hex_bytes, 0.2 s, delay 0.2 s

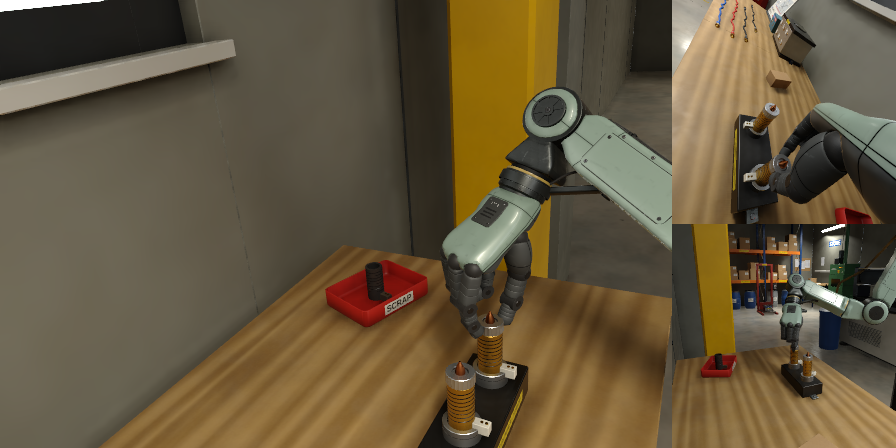R 152 415 603, 0 100 0, -91 0 -42, 13, tips 20 33 148, 20 78 150, 8 52 82, -13 49 73. Base. Camera 553, -5 39 92, 99 11 0

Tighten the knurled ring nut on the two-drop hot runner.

7FD8028058017F5B3DFFF8008008008008008008018077EE8008057ED800800800
